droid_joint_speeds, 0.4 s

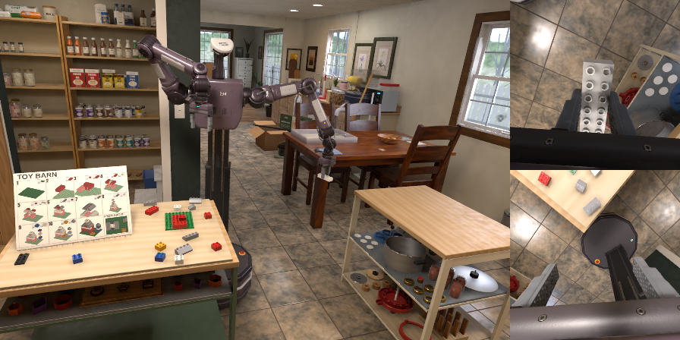R joints 151 24 -117 129 -55 43 -135, 327 -58 408, -1 0 -100, -49 -87 1, 92. L joints 28 110 -106 86 -14 22 114, 68 674 81, 0 0 -100, -58 82 0, 30. Torso joints 887. Base. Camera 2019 152 789, -94 4 -33, 3 100 5

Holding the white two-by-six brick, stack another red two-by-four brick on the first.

[-0.32, 0.12, -0.24, 0.00, -0.09, -0.42, 1.33, 0.25, 0.00, 0.00, 0.00, 0.00, 0.00, 0.01, 0.00, 1.00, -0.002, 0.000, 0.000, 0.000]
